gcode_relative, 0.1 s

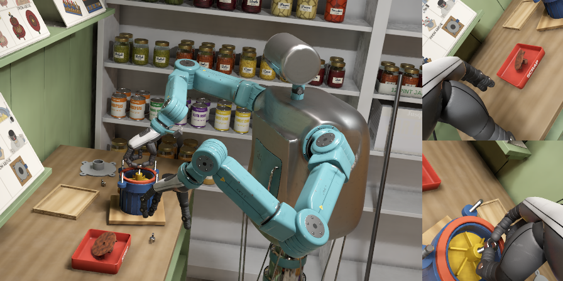R 485 -191 1023, 0 0 -100, 100 -9 0, 6, tips 18 32 106, 18 61 108, 6 45 64. L 513 271 1092, 0 -1 -100, -71 71 0, 95, tips 15 9 124, 21 -98 126, 4 -103 126. Base. Camera 861 1459 1760, -33 -88 -35, -94 31 9

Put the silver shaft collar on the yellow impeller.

T1 G91 G1 X-0.6 Y-0.3 Z-2.1 A0.0 B0.0 C0.0 S2.1
T2 G91 G1 X0.0 Y0.0 Z0.0 A0.0 B0.0 C0.0 S94.9
